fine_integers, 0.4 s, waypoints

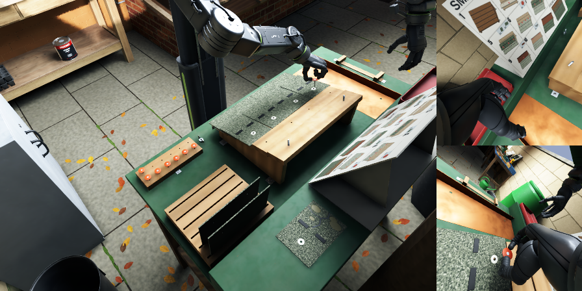R 439 112 950, 19 -1 -98, 57 82 11, 8, tips 15 24 90, 15 53 92, 5 38 55, -8 35 49, -18 34 45. L 616 281 1036, -34 0 -94, -88 34 32, 60, tips 12 -3 105, 18 -75 105, 3 -76 105, -10 -76 102, -23 -76 91. Base. Camera 892 -677 1625, -53 38 -76, 65 75 -8
43898,11184,95014,8966,28124,804,814,1483,2434,9039,1468,5253,9216,519,3763,5504,-819,3526,4890,-1803,3402,4472,61608,28074,103614,16296,-23301,-2892,6012,1242,-276,10475,1770,-7530,10526,346,-7566,10515,-1042,-7640,10206,-2281,-7648,9117,0,0,0

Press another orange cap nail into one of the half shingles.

43867,11047,95040,9120,28127,851,0,1493,2670,8945,1539,4805,9026,521,3765,5496,-828,3452,4959,-1778,3404,4470,61610,28058,103618,16304,-23305,-2915,5999,1258,-350,10467,1794,-7542,10514,348,-7583,10516,-1048,-7711,10206,-2312,-7790,9125,25,31,0
